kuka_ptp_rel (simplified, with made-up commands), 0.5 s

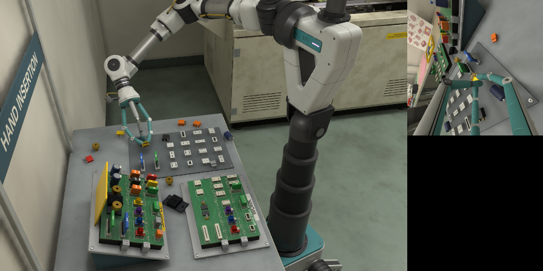R joints 72 71 -106 79 -33 64 -107, 482 -289 57, -2 76 -65, -10 -65 -75, 14, tips 0 15 189, 10 6 200, -12 8 202. Torso joints 429. Base. Camera 758 748 892, -35 -71 -61, -89 45 -1

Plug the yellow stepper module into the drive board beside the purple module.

PTP_REL {A1 4.02, A2 -1.65, A3 -3.81, A4 -4.65, A5 -3.32, A6 8.74, A7 28.09}
GRIP(0.0)
